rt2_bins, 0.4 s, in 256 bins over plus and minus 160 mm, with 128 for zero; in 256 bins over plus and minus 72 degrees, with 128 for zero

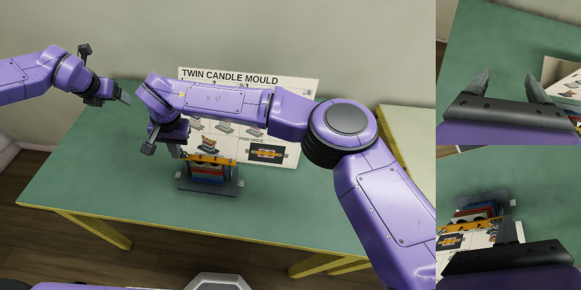R 460 145 995, 0 -1 -100, 9 100 -1, 0. L 605 350 1055, 53 -3 -85, -6 -100 0, 74. Base. Camera 122 5 1495, 60 3 -80, 6 -100 0

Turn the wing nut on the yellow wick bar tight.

0 137 104 127 128 128 128 255 128 128 128 128 128 128 54 128 128 128
